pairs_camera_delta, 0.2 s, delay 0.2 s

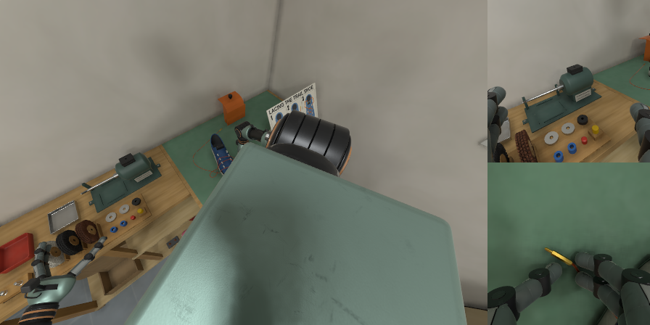R -2 -36 1013, -1 54 84, -45 75 -49, 13, tips 0 -16 146, 12 15 147, -12 14 146. L -538 260 515, -20 -71 68, 97 -2 26, 126, tips 0 75 145, 12 -74 147, -12 -74 147. Base. Head -62 57. Camera 1649, 0 -54 -84

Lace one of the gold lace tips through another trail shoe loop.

R: position x=+1 y=+2 z=+1 rotation rx=-0.1 ry=+0.2 rz=+0.0 grip=-10 thumb thumb_x=+0 thumb_y=+7 thumb_z=+0 index index_x=+0 index_y=-5 index_z=+0 middle middle_x=+0 middle_y=-4 middle_z=+1 | L: position x=+0 y=+0 z=+1 | base forward=+0 left=+0 turn_left=+0.0 | head pan=+0.1 tilt=+0.0
